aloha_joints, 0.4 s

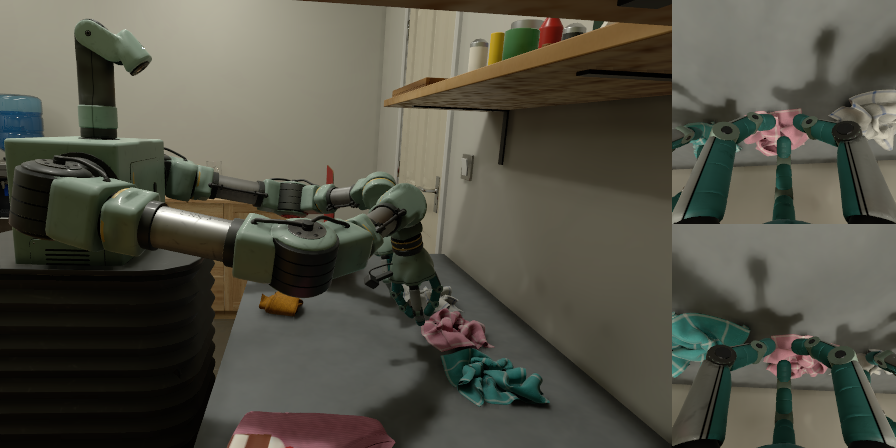R joints 79 14 -73 71 -143 100 126, 651 -37 84, 27 16 -95, 20 96 22, 22, tips 0 -20 146, 16 9 146, -16 9 145. L joints 76 22 -67 76 -145 103 119, 652 107 85, 27 -16 -95, -19 96 -22, 24, tips 0 20 146, 17 -10 146, -17 -10 146. Torso joints 306. Base. Camera 386 -898 443, 10 98 -20, 100 -9 4
[1.327, 0.391, -1.172, 1.321, -2.534, 1.799, 2.069, 0.17, 0.000, 0.020, 0.146, 0.017, -0.010, 0.146, -0.017, -0.010, 0.146, 1.380, 0.252, -1.269, 1.245, -2.499, 1.744, 2.201, 0.15, 0.000, -0.020, 0.146, 0.016, 0.009, 0.146, -0.016, 0.009, 0.145, 0.306, 0.000, 0.000, 0.000]

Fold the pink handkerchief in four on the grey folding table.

[1.296, 0.268, -1.139, 1.030, -2.532, 1.666, 2.025, 0.18, 0.000, 0.021, 0.146, 0.018, -0.011, 0.147, -0.018, -0.011, 0.147, 1.351, 0.099, -1.232, 0.879, -2.481, 1.598, 2.118, 0.18, 0.000, -0.021, 0.147, 0.018, 0.011, 0.147, -0.018, 0.011, 0.147, 0.306, 0.000, 0.000, 0.000]
